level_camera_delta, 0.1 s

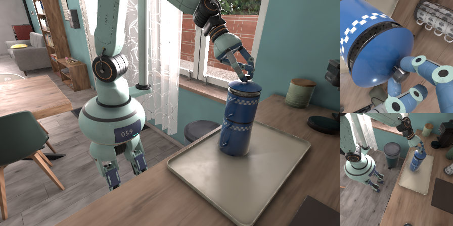R 237 184 588, 46 72 -53, 43 -70 -58, 29, tips 0 34 130, 17 5 148, -15 6 147. Base. Camera 463, 0 47 88, 100 -1 0

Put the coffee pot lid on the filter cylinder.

R500506500500500499485t500500500i484498493m517497492 B500500500
